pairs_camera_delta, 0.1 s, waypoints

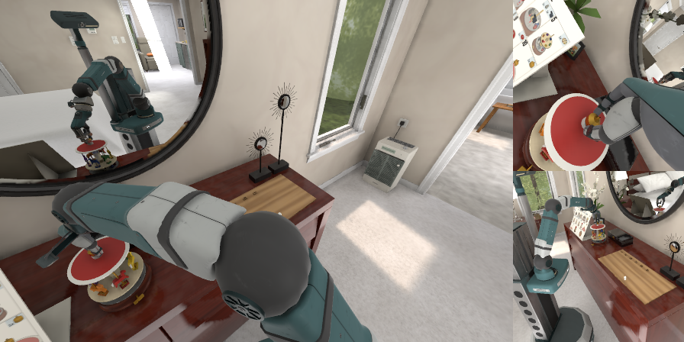R -429 205 494, 0 80 60, -92 -24 31, 13, tips 16 27 125, 15 67 126, 6 45 69. Base. Camera 675, 0 -80 -60

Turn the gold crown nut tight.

position x=+0 y=-1 z=+0 rotation rx=+0.1 ry=+0.7 rz=+0.2 grip=+4 thumb thumb_x=-6 thumb_y=-3 thumb_z=-1 index index_x=+5 index_y=+2 index_z=-1 middle middle_x=+0 middle_y=+0 middle_z=-1 | base forward=+0 left=+0 turn_left=+0.0
